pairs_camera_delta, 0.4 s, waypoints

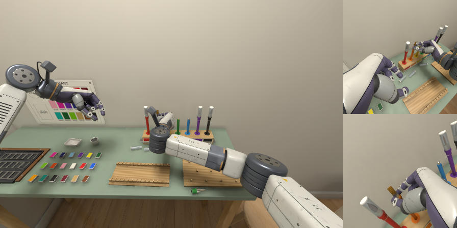R -64 10 707, -52 -14 84, 81 -38 44, 1, tips 19 35 124, 16 57 126, 7 45 62, -10 43 56, -22 42 51. L -273 3 538, 56 80 21, -32 44 -84, 13, tips 15 -27 124, 15 -66 126, 6 -43 74, -10 -40 66, -21 -39 60. Base. Camera 558, 0 -84 -54

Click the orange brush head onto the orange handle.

R: position x=+0 y=+1 z=+2 rotation rx=-1.6 ry=-0.7 rz=+1.3 grip=+6 thumb thumb_x=+1 thumb_y=-4 thumb_z=+0 index index_x=+0 index_y=+5 index_z=+0 middle middle_x=+0 middle_y=+0 middle_z=+0 ring ring_x=+0 ring_y=+0 ring_z=+0 little little_x=+0 little_y=+0 little_z=+0 | L: position x=+0 y=+0 z=+2 rotation rx=-0.1 ry=+0.0 rz=+0.0 grip=+1 thumb thumb_x=+0 thumb_y=+1 thumb_z=+0 index index_x=+0 index_y=+0 index_z=+0 middle middle_x=+0 middle_y=+0 middle_z=+0 ring ring_x=+0 ring_y=+0 ring_z=+0 little little_x=+0 little_y=+0 little_z=+0 | base forward=+0 left=+0 turn_left=+0.0
